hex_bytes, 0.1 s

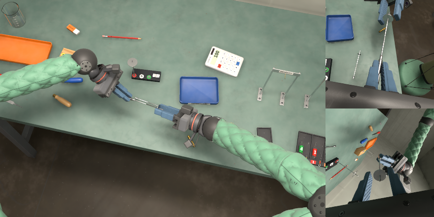R -9 1303 545, -90 15 41, -40 -65 -64, 34. L -130 1314 601, 64 70 -30, -42 0 -91, 7. Camera 1497, 0 92 39, 100 0 0

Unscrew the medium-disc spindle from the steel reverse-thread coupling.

80A8017FC7F57F755EB107FF8017FF800800800FFF
